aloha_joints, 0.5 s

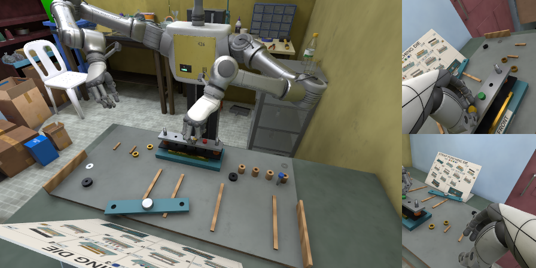R joints 107 86 -103 119 -92 34 -124, 552 -191 152, 0 34 -94, 98 16 6, 31, tips 15 27 134, 26 75 135, 7 74 136, -11 43 71. L joints 59 59 -48 128 58 -79 52, 610 154 103, 0 -1 -100, -91 43 0, 16, tips 17 -38 132, 25 -72 134, 7 -69 134, -11 -43 68. Torso joints 618. Base. Camera 1085 298 517, -75 -20 -63, -27 96 2
[1.033, 1.033, -0.834, 2.229, 1.021, -1.373, 0.902, 0.16, 0.017, -0.038, 0.132, 0.025, -0.072, 0.134, 0.007, -0.069, 0.134, -0.011, -0.043, 0.068, 1.862, 1.501, -1.806, 2.073, -1.606, 0.594, -2.156, 0.30, 0.015, 0.027, 0.134, 0.026, 0.075, 0.135, 0.007, 0.074, 0.136, -0.011, 0.043, 0.071, 0.618, 0.000, 0.000, 0.000]

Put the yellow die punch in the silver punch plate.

[1.082, 1.051, -0.802, 2.223, 1.090, -1.405, 0.900, 0.10, 0.016, -0.036, 0.133, 0.025, -0.069, 0.134, 0.007, -0.068, 0.134, -0.011, -0.044, 0.066, 1.862, 1.502, -1.806, 2.074, -1.607, 0.594, -2.155, 0.30, 0.015, 0.027, 0.134, 0.026, 0.075, 0.135, 0.007, 0.074, 0.136, -0.011, 0.043, 0.071, 0.618, 0.000, 0.000, 0.000]
